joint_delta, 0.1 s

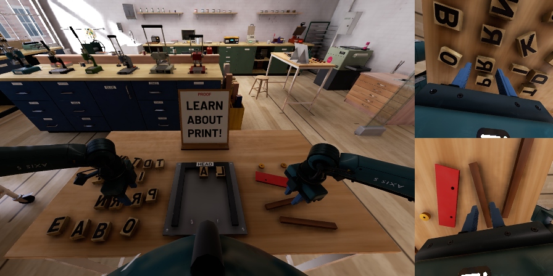R joints 64 71 -83 121 -106 79 -52, 359 -304 53, 0 0 -100, -98 -21 0, 27. L joints 99 64 -120 122 -99 69 -25, 364 274 66, 0 0 -100, 99 12 0, 55. Torso joints 477. Base. Head 0 40. Camera 114 0 535, 77 0 -64, 0 -100 0

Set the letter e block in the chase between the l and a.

L510622491515486517408500 B500500500
